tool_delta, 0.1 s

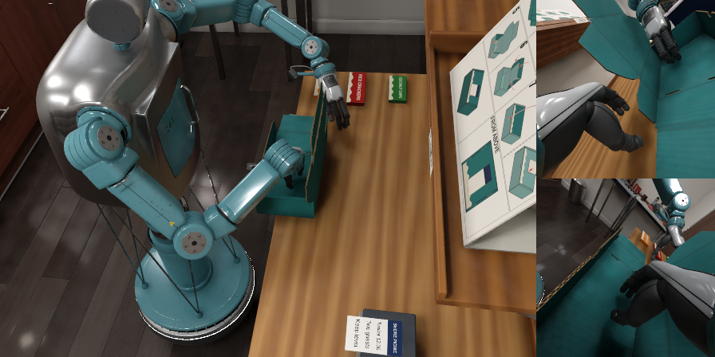R -34 1084 925, 0 100 0, 29 0 96, 36, tips 15 21 124, 21 72 125, 4 72 125. L 100 1068 1121, 13 94 -32, -35 34 87, 54, tips 15 -12 124, 21 -81 125, 4 -82 125. Base. Camera 1977, -7 76 65, 100 10 0

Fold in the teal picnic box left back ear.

R501499501500500500499t500500500i500500500m500500500 L501500500500500500499t501501499i500499500m500499500 B500500500
